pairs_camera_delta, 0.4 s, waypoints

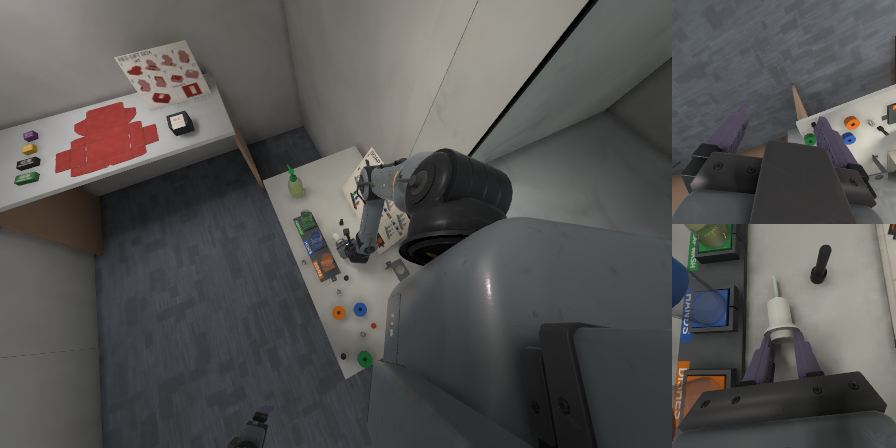R 28 100 1101, -31 -11 94, 84 -49 22, 30. L -193 548 586, 0 41 91, 18 -90 40, 94. Base. Head -80 66. Camera 1072, 0 -41 -91

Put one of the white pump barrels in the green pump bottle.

R: position x=+0 y=-17 z=-27 rotation rx=-1.0 ry=+1.1 rz=+1.1 grip=-4 | head pan=+0.1 tilt=+0.0
